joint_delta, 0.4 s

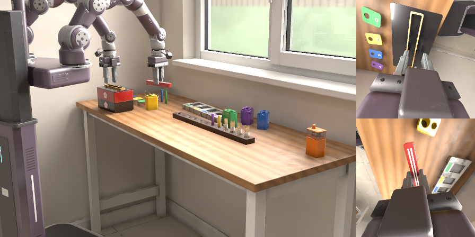R joints 7 35 28 75 0 41 -95, 512 -244 984, 0 0 -100, 100 -3 0, 19. L joints -23 33 28 85 0 33 -80, 452 24 970, 0 0 -100, -98 22 0, 36. Torso joints 798. Base. Camera -1173 -1702 1371, 76 60 -25, 62 -79 -1

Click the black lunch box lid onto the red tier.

R374455518547504479673482 L583347562674496421420558 B500500500
